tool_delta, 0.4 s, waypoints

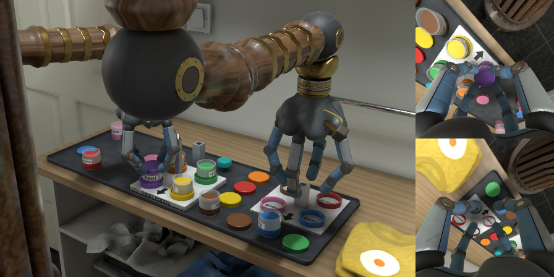R 192 449 841, 0 100 0, -86 0 51, 62, tips 0 -41 179, 41 0 179, 0 41 179, -41 0 179. L -126 496 1014, 5 100 1, -57 4 -82, 45, tips 0 31 178, 32 0 179, 0 -34 178, -33 1 178. Base. Camera 571, 0 39 92, 100 -1 0

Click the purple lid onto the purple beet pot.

R500500500500500500500i500500500m500500500r500500500 L501499502496496500485t500494497i487499494m500511496r512500495 B500500500
